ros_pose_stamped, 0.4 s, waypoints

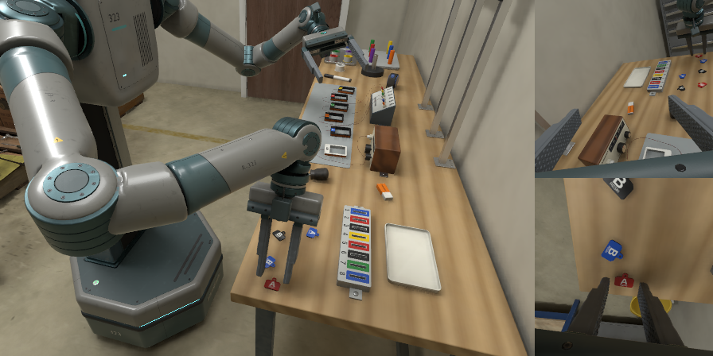R 596 -375 762, -2 -38 -92, 100 -6 0, 42. L 656 205 974, 50 -79 -35, -87 -45 -21, 128. Camera 669 -778 1284, -18 79 -59, 97 24 3
right_pose: {position: {x: 0.5962, y: -0.3746, z: 0.7621}, orientation: {x: 0.713, y: 0.674, z: -0.141, w: 0.133}}
right_gripper: {position: 0.0419}
left_pose: {position: {x: 0.6562, y: 0.2050, z: 0.9742}, orientation: {x: 0.669, y: -0.476, z: 0.527, w: 0.219}}
left_gripper: {position: 0.1280}

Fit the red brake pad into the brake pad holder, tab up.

right_pose: {position: {x: 0.5958, y: -0.3721, z: 0.7538}, orientation: {x: 0.659, y: 0.622, z: -0.311, w: 0.288}}
left_pose: {position: {x: 0.6562, y: 0.2052, z: 0.9738}, orientation: {x: 0.669, y: -0.476, z: 0.527, w: 0.219}}
